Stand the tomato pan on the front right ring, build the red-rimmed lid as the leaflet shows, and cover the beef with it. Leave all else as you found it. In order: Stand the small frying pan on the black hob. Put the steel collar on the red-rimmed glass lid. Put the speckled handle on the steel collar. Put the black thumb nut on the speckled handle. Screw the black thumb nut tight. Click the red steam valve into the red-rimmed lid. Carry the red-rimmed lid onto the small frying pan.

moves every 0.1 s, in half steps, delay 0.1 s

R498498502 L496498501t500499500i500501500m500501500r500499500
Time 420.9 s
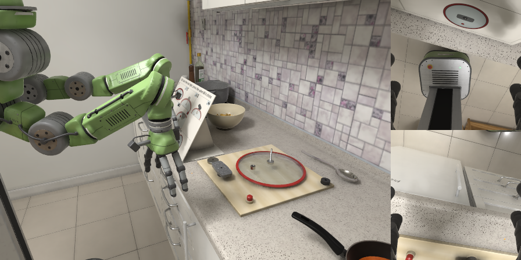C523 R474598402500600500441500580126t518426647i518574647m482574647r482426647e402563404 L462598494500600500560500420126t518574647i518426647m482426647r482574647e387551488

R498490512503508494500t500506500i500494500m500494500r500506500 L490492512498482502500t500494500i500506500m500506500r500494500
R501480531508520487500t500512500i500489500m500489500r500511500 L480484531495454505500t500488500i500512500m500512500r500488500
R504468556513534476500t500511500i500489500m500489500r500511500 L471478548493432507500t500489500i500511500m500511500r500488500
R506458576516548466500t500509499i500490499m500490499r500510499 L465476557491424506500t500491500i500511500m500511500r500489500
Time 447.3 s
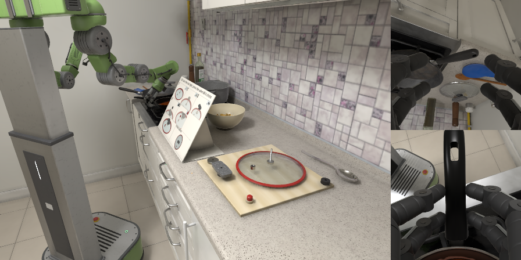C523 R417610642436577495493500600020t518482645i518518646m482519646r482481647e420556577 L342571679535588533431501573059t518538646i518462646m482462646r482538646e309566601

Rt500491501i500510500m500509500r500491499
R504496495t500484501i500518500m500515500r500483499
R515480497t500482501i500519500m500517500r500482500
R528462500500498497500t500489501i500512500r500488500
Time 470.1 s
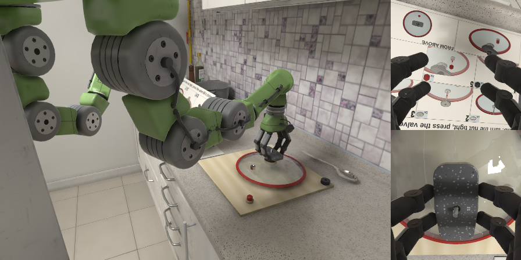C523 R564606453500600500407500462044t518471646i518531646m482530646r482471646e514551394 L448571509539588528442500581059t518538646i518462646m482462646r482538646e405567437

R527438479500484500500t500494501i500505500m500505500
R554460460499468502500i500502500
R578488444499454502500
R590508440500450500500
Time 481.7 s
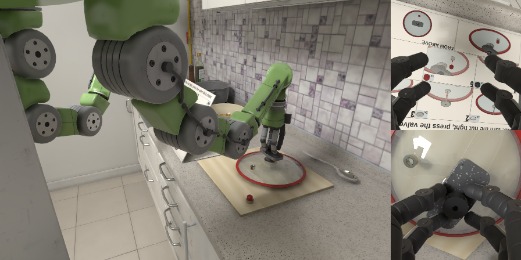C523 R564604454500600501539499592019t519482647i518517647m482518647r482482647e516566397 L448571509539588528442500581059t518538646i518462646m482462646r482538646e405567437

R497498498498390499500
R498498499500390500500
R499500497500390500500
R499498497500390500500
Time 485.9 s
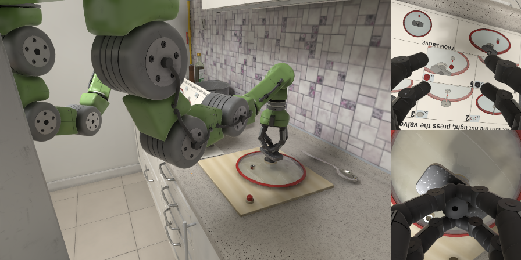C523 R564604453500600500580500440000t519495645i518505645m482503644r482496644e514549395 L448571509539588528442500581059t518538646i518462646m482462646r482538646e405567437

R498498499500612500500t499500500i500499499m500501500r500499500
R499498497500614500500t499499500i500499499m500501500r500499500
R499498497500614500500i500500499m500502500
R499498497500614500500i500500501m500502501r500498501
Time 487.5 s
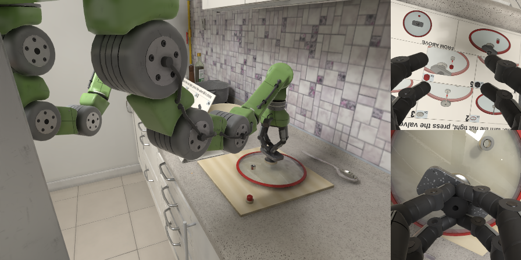C523 R564604453500600500430500571000t519492646i518507646m482506646r482494645e515562397 L448571509539588528442500581059t518538646i518462646m482462646r482538646e405567437

R497498498502612501500
R499498497500614500500
R497498498500614500500
R497498498500614500500
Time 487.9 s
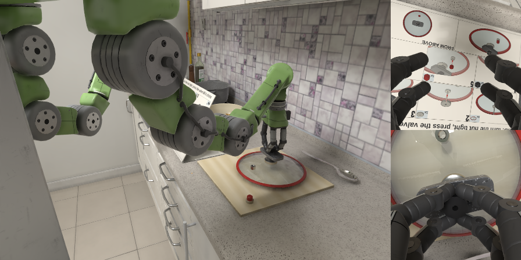C523 R564604454500600500504500600000t519492646i518507646m482508646r482494646e516564397 L448571509539588528442500581059t518538646i518462646m482462646r482538646e405567437

R497498498502614501500
R498498499502614501500
R499498497500614500500
R497498498499614502500
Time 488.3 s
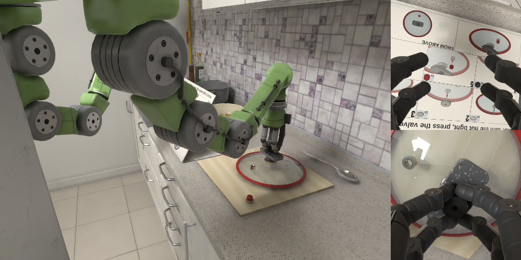C523 R564604454500600501576499565000t519492646i518507646m482508646r482494646e516566397 L448571509539588528442500581059t518538646i518462646m482462646r482538646e405567437

R497498498500606500500
R498498499500568500500
R498498499500526500500
hold
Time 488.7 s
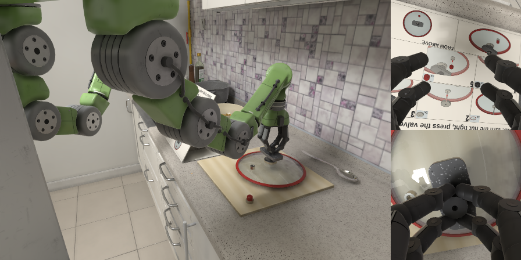C523 R564604454500600500599500510000t519492646i518508646m482508646r482493646e516566398 L448571509539588528442500581059t518538646i518462646m482462646r482538646e405567437

hold
R498498499500486500500t500499500r500498500
R498500499500468500500t500497500i500503500m500503500r500496500
R497500498501436498500t500493500i500507501m500507500r500492501
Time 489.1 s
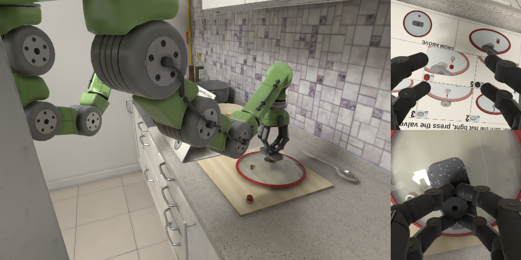C523 R564604454500600500599500517000t519492646i518508646m482508646r482492646e516566398 L448571509539588528442500581059t518538646i518462646m482462646r482538646e405567437

R497498498501406498500t499490501i500510501m500509501r500491501
R498498496500390500500t499492501r500492501
R499498497500388500500t500496500m500505500
R499498497500388500500
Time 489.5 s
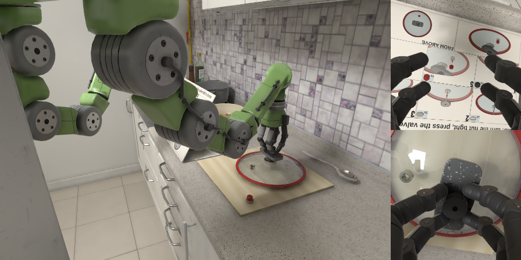C523 R564604454500600500567500574019t518482647i518517647m482516647r482483647e516566397 L448571509539588528442500581059t518538646i518462646m482462646r482538646e405567437

R498498496500388500500
R499498497500388500500
R498500496500388500500
R498498499501388498500
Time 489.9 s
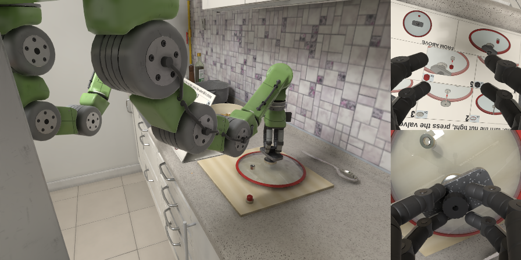C523 R564604454500600500493500600020t519482647i518518647m482518646r482482647e516564397 L448571509539588528442500581059t518538646i518462646m482462646r482538646e405567437

R499498497501388498500
R499496497498388499500
R498498496498388499500
R497498498500388500500
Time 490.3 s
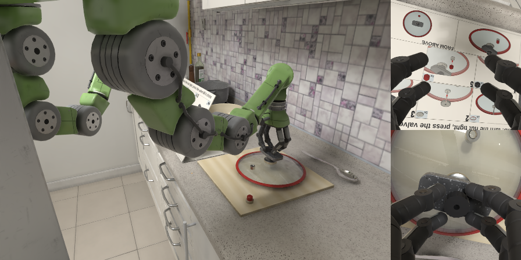C523 R564604453500600500430500571020t519482647i518518647m482518646r482482647e516562397 L448571509539588528442500581059t518538646i518462646m482462646r482538646e405567437

R498498499500388500500
R498498499500388500500
R499498497501386498500
R499498497501388498500
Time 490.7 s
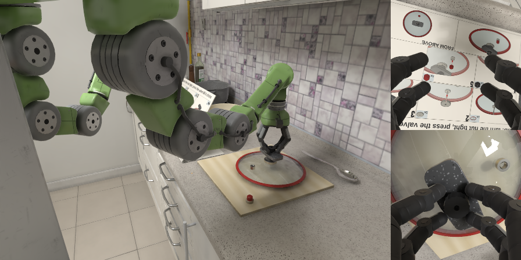C523 R564604454500600500401500487020t519482647i518518647m482518646r482482647e515559396 L448571509539588528442500581059t518538646i518462646m482462646r482538646e405567437

R498498496500388500500
R498498499500388500500
R498500499500388500500
R498498499501388498500
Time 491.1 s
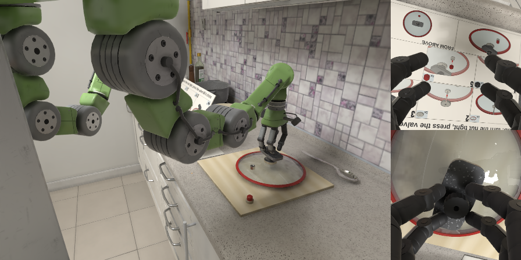C523 R564604454500600500441500419020t519482647i518518647m482518646r482482647e515556396 L448571509539588528442500581059t518538646i518462646m482462646r482538646e405567437

R499496497501388498500
R498498496500388500500
R498498496500388500500
R499498497501388498500
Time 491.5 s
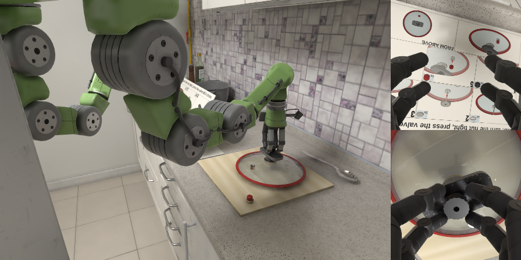C523 R563604453500600500518500402020t519482647i518518647m482518646r482482647e514553395 L448571509539588528442500581059t518538646i518462646m482462646r482538646e405567437

R498498499501388498500
R499500497500388500500
R498498499500396500500
R499498497500434500500
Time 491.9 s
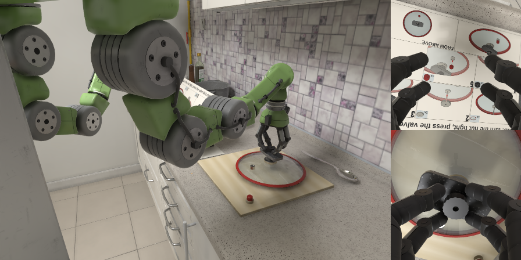C523 R564604453500600500583500445020t519482647i518518647m482518646r482482647e514550395 L448571509539588528442500581059t518538646i518462646m482462646r482538646e405567437

R498498499500472500500
hold
hold
Rt500503500i500497500m500497500r500504500
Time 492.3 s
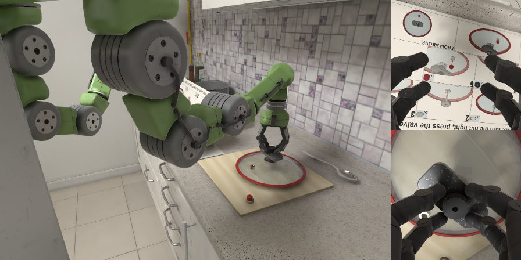C523 R564604454500600500593500463020t519482647i518518647m482518646r482482647e514549395 L448571509539588528442500581059t518538646i518462646m482462646r482538646e405567437

Rt500505500i500494500m500495500r500506500
Rt500505500
Rt500505500i500494500m500495500r500506500
Rt500504500m500495500
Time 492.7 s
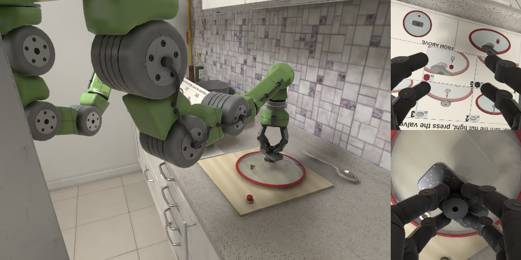C523 R564604454500600500593500463009t519487647i518512647m482513647r482487647e514549395 L448571509539588528442500581059t518538646i518462646m482462646r482538646e405567437

Rt500503498i500494497m500495498r500507497
Rt500508496i500487493m500488494r500514493
Rt500508496i500486493m500486493r500516492
R499498497
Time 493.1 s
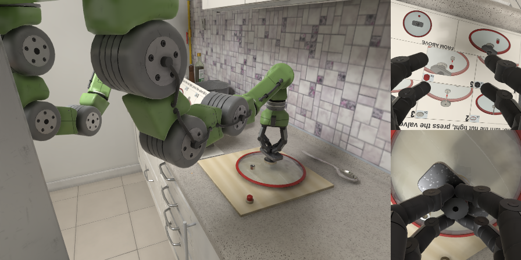C523 R563604454500600500593500463000t519493644i518506644m482507644r482493645e514549395 L448571509539588528442500581059t518538646i518462646m482462646r482538646e405567437

Rt500507497i500488495m500488495r500513494
hold
Rt499508497r500513494
R498496499500508500500i500488494r500514494
R498496499500546500500m500489495e501496503 Le501502503
R498496499500588500500i500488495m500488495
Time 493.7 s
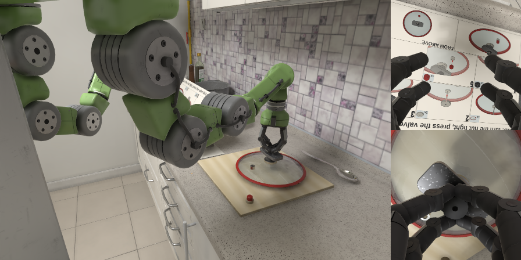C523 R564604454500600500591500458000t519495644i518504644m482506644r482494645e514549395 L448571509539588528442500581059t518538646i518462646m482462646r482538646e405567437

R499496497500610500500i500490496m500490496r500511495
R499496497500614500500t500505498i500492496m500491496r500509495
R499496497500614500500i500494497m500493497r500508497
R498496499500614500500t500503499i500496498m500495498r500505498
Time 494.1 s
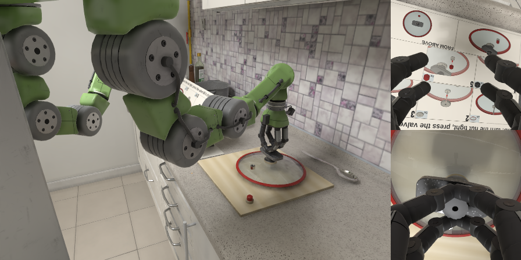C523 R564604454500600500535500406000t519495644i518503644m482505644r482496645e514552395 L448571509539588528442500581059t518538646i518462646m482462646r482538646e405567437

R497498498500616500500t499501500i500498499m500498499r500503499
R498498496500616500500t499500500i500499500m500499500r500502499
R499498497500614500500t499500500i500501500m500500501r500501499
R499498497500614500500t500499501i500501501m500500501r500500499
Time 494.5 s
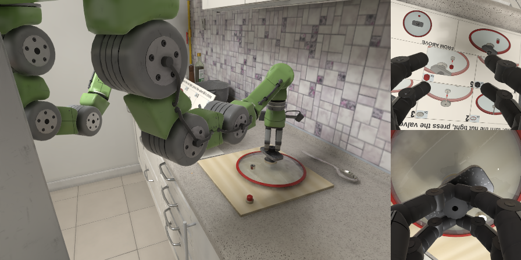C523 R564604454500600500455500411000t519494645i518504645m482506645r482494645e514556395 L448571509539588528442500581059t518538646i518462646m482462646r482538646e405567437

R497498498500614500500i500502501m500501500r500499500
R498498496500614500500
R499498497500614500500t499499500m500501500
R499498497500616500500i500502500
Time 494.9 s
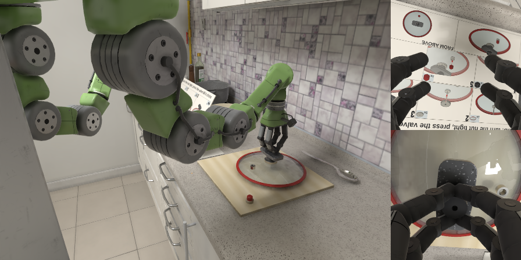C523 R564604454500600500404500473000t519493646i518505645m482506645r482493646e515559396 L448571509539588528442500581059t518538646i518462646m482462646r482538646e405567437

R499498497502616501500r500499500
R499498497502614501500i500502501m500501501
R499498497502614501500t500499501
R499498497499614502500i500502501
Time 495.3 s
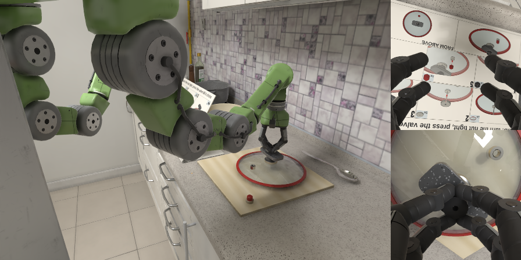C523 R564604454500600501415500552000t519493645i518506645m482507646r482493646e515562396 L448571509539588528442500581059t518538646i518462646m482462646r482538646e405567437

R497498498499616502500
R497498498500616500500m500501500
R497498498500614500500
R497498498500614500500
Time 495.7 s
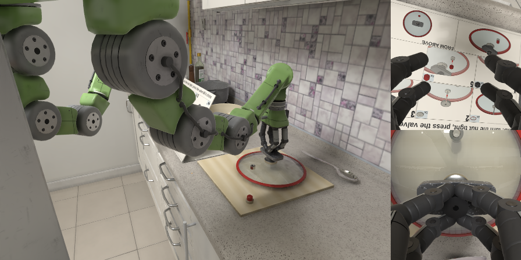C523 R564604454500600500481500598000t519492646i518507646m482507646r482493646e516564397 L448571509539588528442500581059t518538646i518462646m482462646r482538646e405567437

R497498498502614501500
R498498499502614501500
R499498497500614500500
R499498497500614500500
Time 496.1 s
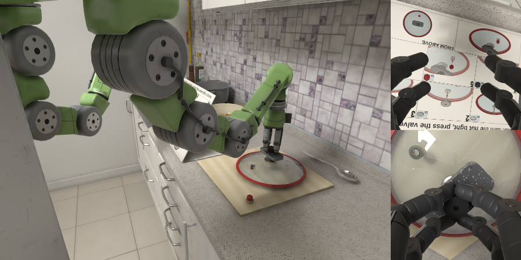C523 R564604454500600501559500580000t519492646i518507646m482507646r482493646e516566397 L448571509539588528442500581059t518538646i518462646m482462646r482538646e405567437

R498498499500614500500
R499498497500608500500
R498498496500570500500
R499498497500528500500
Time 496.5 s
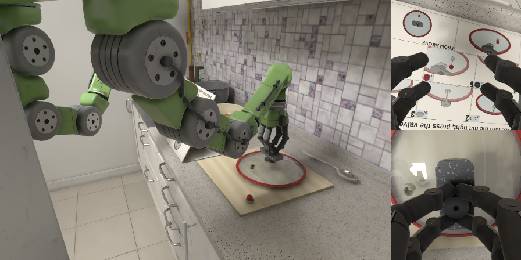C523 R564604454500600500599500516000t519492646i518507646m482507646r482493646e516566398 L448571509539588528442500581059t518538646i518462646m482462646r482538646e405567437

hold
hold
R498498496500486500500
R499500497500468500500t500497500i500504501m500503501r500497501
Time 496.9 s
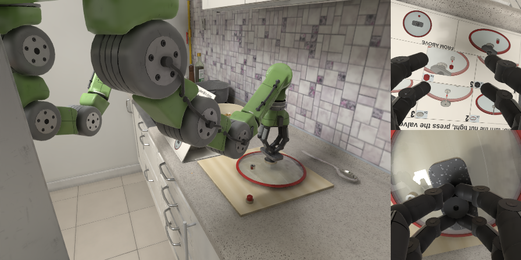C523 R564604454500600500599500512000t519492646i518507646m482507646r482492646e516566398 L448571509539588528442500581059t518538646i518462646m482462646r482538646e405567437

R499500497500436500500t500493500i500508501m500507501r500493501
R498498496500406500500t499491500i500510501m500511501r500491501
R497500498500390500500t499493500i500509500r500492500
R498498499500388500500i500505500r500495500
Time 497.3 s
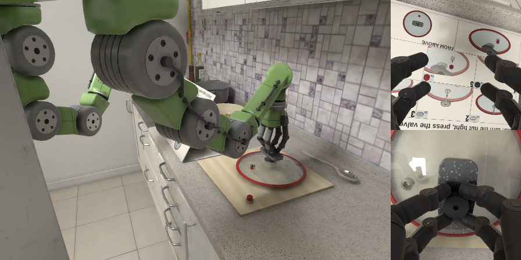C523 R564604453500600500580500560014t518485646i518515647m482515646r482485647e516566397 L448571509539588528442500581059t518538646i518462646m482462646r482538646e405567437

R498498499501388498500
R498498496500388500500
R498498496500388500500
R499498497500388500500
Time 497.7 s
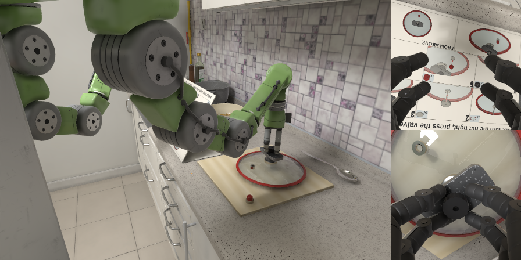C523 R564604454500600500512500599020t518482646i518518646m482518646r482482646e516564397 L448571509539588528442500581059t518538646i518462646m482462646r482538646e405567437

R499498497500388500500
R498498499500388500500
R498498499501388498500
R497498498501388498500
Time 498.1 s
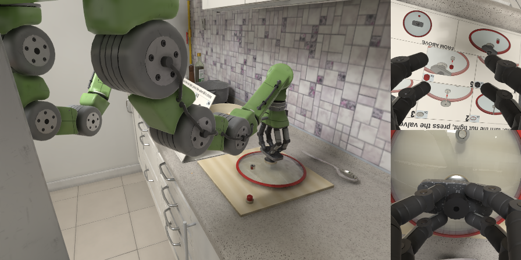C523 R564604454500600500436500577020t518482646i518518646m482518646r482482646e515563397 L448571509539588528442500581059t518538646i518462646m482462646r482538646e405567437

R498498496500388500500
R499498497500388500500
R499498497500388500500
R498498499501388498500
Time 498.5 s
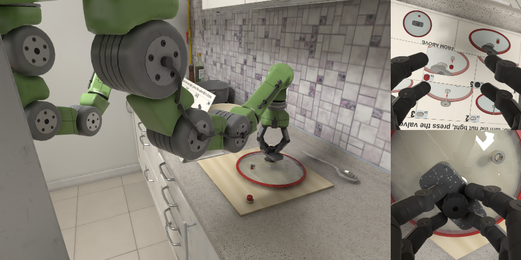C523 R564604454500600500400500507020t518482646i518518646m482518646r482482646e515560396 L448571509539588528442500581059t518538646i518462646m482462646r482538646e405567437

R498498499501388498500
R498498496501388498500
R499498497501388498500
R499500497498388499500
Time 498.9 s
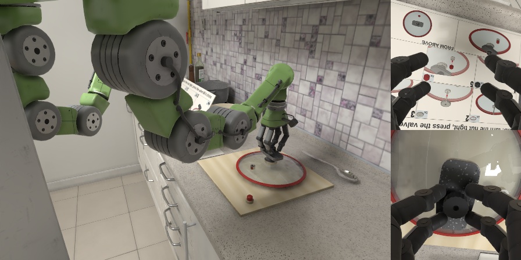C523 R564604454500600501426501433020t518482646i518518646m482518646r482482646e515558395 L448571509539588528442500581059t518538646i518462646m482462646r482538646e405567437

R498498499498388499500
R498496499501388498500
R497498498500388500500
R498498496500388500500
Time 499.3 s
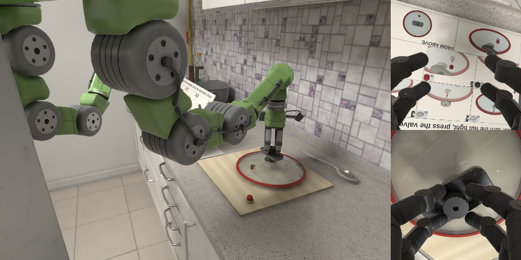C523 R564604454500600500498500400020t518482646i518518646m482518646r482482646e514554395 L448571509539588528442500581059t518538646i518462646m482462646r482538646e405567437

R499498497500386500500
R499498497500386500500
R499498497501388498500
R498498499501396498500
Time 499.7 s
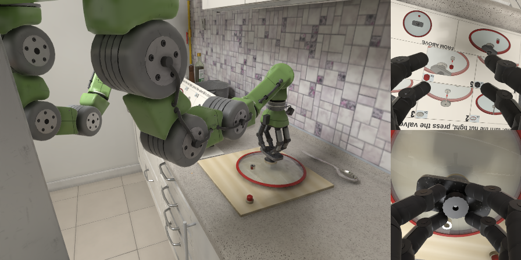C523 R564604454500600500572500430020t518482646i518518646m482518646r482482646e514551395 L448571509539588528442500581059t518538646i518462646m482462646r482538646e405567437

R498500496500432500500
hold
R499498497
hold
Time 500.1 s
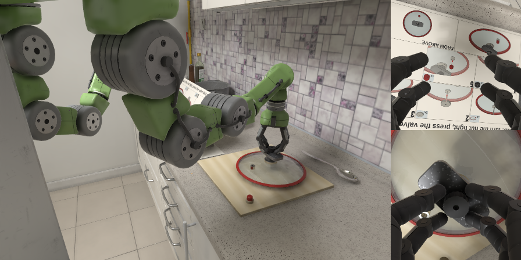C523 R563604453500600500593500464020t518482646i518518646m482518646r482482646e514550394 L448571509539588528442500581059t518538646i518462646m482462646r482538646e405567437

R498498499t500502500i500498500m500497500r500502500
R498498499t500505500i500495500m500495500r500505500
hold
R498498499t500505500i500495500m500495500r500505500
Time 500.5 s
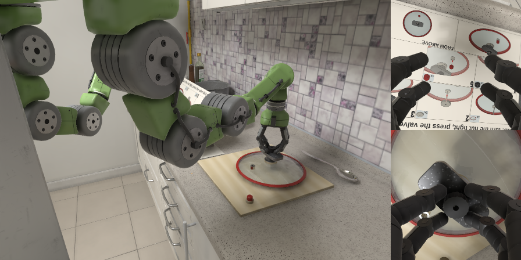C523 R564604454500600500593500463014t518485646i518515647m482515647r482485647e514549395 L448571509539588528442500581059t518538646i518462646m482462646r482538646e405567437

Rt500504500i500495500m500495500r500505500
Rt500502499i500496498m500496498r500504498
Rt500508497i500488495m500488495r500512495
Rt500514493i500480490m500480490r500519490
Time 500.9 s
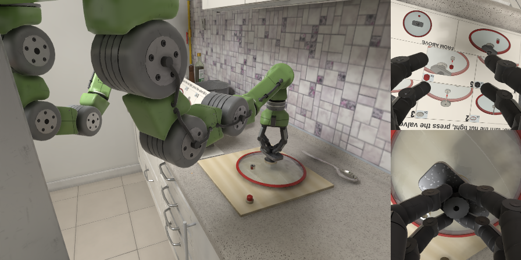C523 R564604454500600500593500463005t518489646i518510646m482510646r482490646e514550395 L448571509539588528442500581059t518538646i518462646m482462646r482538646e405567437

Rt500515493i500478489m500478489r500522489
Rt500513494
Rt500506498i500491496m500489495r500511496
Rt500505499i500493497m500492497r500508497
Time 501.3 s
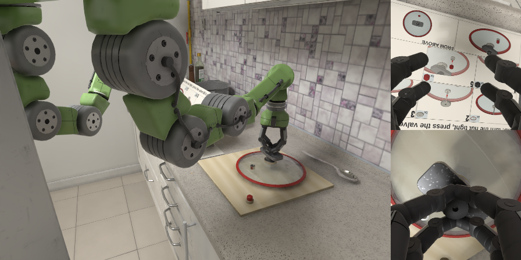C523 R564604454500600500593500463000t519496643i518502643m482503643r482497643e514550395 L448571509539588528442500581059t518538646i518462646m482462646r482538646e405567437

Rt499503499i500494498m500494498r500506498
Rt499501500i500496499m500496499r500504499
R498498499500506500500t499500500i500498500m500498499r500502500
R498498499500546500500t499499500i500499500m500499500r500501500
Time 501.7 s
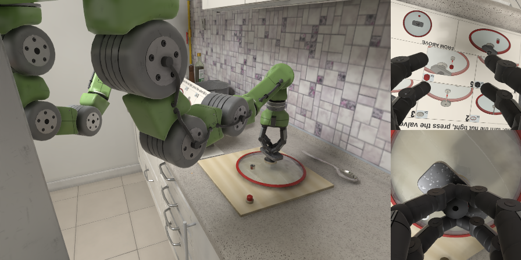C523 R564604454500600500593500463000t519495645i518504644m482505645r482496645e514550395 L448571509539588528442500581059t518538646i518462646m482462646r482538646e405567437

R498498499500588500500i500501500m500499500r500500499e502504504 Le501502503
R498498499500610500500m500499500r500500499
R498498499500614500500t500499500i500501500m500500499r500499500
R499498497500616500500t500498501i500501501m500501500r500499501
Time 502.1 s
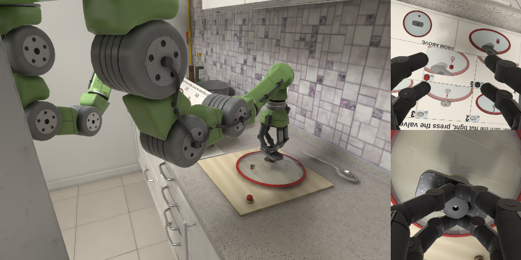C523 R564604454500600500554500416000t519494645i518505645m482505645r482495644e514552395 L448571509539588528442500581059t518538646i518462646m482462646r482538646e405567437

R499498497500616500500i500502501r500498501
R499498497500614500500m500501501
R498498499500614500500
R499498497500616500500m500502501r500498501
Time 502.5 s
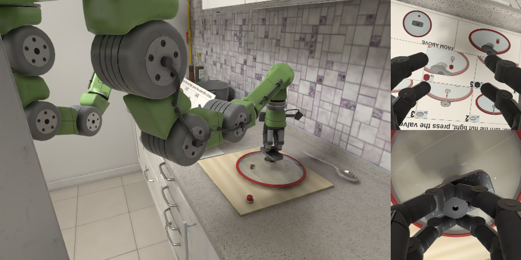C523 R563604454500600500475500403000t519493645i518505645m482506645r482495645e514555395 L448571509539588528442500581059t518538646i518462646m482462646r482538646e405567437

R499498497500614500500i500502501
R499498497500614500500
R499498497500616500500
R499500497500616500500
